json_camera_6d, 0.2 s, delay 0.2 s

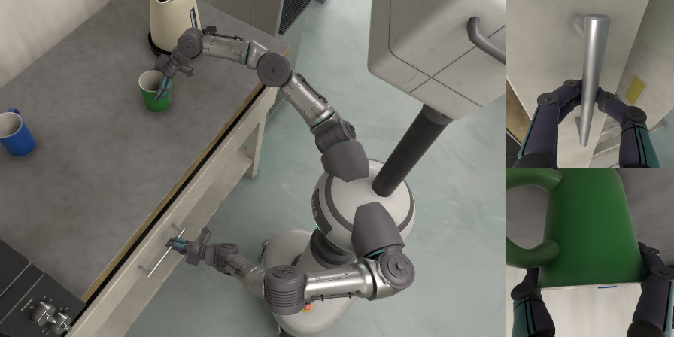R -271 -231 1168, -67 53 52, 31 84 -45, 73, tips 0 -42 98, 8 42 97, -8 43 97. L -222 207 1147, -91 -12 39, 24 63 74, 0, tips 0 5 95, 8 -3 95, -8 -6 96. Camera 1856, 7 -49 -87
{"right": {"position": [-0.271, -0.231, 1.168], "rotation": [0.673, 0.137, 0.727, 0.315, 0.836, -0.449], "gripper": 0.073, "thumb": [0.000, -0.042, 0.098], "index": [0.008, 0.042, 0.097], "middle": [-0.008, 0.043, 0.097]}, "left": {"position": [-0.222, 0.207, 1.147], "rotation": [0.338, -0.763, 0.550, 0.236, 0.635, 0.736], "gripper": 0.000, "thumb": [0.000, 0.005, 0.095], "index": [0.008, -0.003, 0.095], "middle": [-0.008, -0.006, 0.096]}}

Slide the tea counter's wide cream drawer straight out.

{"right": {"position": [-0.268, -0.236, 1.154], "rotation": [0.665, 0.133, 0.735, 0.323, 0.836, -0.444], "gripper": 0.058, "thumb": [0.000, -0.014, 0.098], "index": [0.008, 0.010, 0.096], "middle": [-0.008, 0.019, 0.100]}, "left": {"position": [-0.213, 0.212, 1.144], "rotation": [0.336, -0.764, 0.550, 0.236, 0.634, 0.737], "gripper": 0.000, "thumb": [0.000, -0.017, 0.077], "index": [0.008, 0.013, 0.085], "middle": [-0.008, 0.013, 0.085]}}
